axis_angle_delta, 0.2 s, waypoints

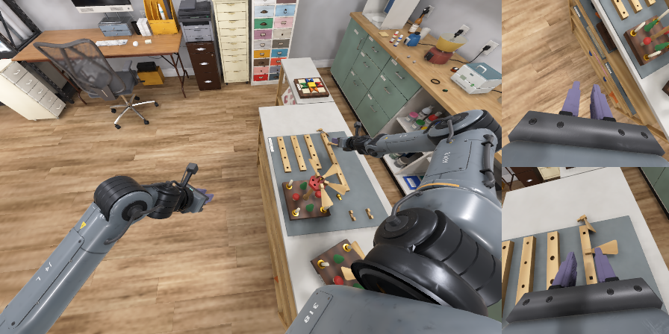R 310 -828 126, 56 -45 -70, -62 -78 0, 36. L 473 -81 306, 11 -45 -88, -97 -23 -1, 23. Base. Camera 209 -47 866, 37 -35 -86, -69 -72 0

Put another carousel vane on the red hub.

right position: 0.5 -0.5 -1.1
left position: 0.0 0.0 0.0
base: 0.0 0.0 0.0
